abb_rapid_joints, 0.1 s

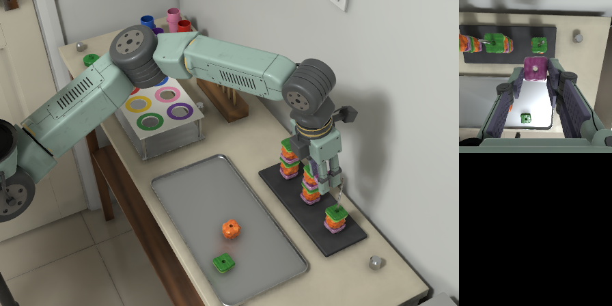R joints -26 113 85 77 81 94 -65, 825 -144 199, 22 5 -97, 21 -98 0, 34. Torso joints 606. Base. Camera 421 -857 1049, 21 68 -70, 95 -30 -1
MoveAbsJ [-25.8,112.7,84.7,77.4,80.8,94.3,-65.3], vmax, fine, tool0;
g_MoveTo 33.6;
Set_torso [605.6];
Set_base [0.0,0.0,0.0];

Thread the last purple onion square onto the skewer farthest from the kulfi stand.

MoveAbsJ [-23.3,113.0,85.5,73.1,81.6,94.5,-63.1], vmax, fine, tool0;
g_MoveTo 31.1;
Set_base [0.0,0.1,0.0];
